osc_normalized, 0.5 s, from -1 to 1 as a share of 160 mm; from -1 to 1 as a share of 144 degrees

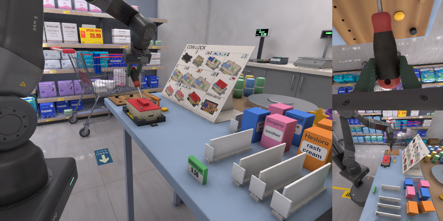R 351 456 132, -20 53 -83, -94 -35 0, 33. Base. Camera 370 -440 266, 14 93 -33, 99 -14 3

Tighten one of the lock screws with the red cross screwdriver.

[0.108, -0.287, 0.183, -0.097, -0.039, 0.000, 1.00, 0.000, 0.000, 0.000]
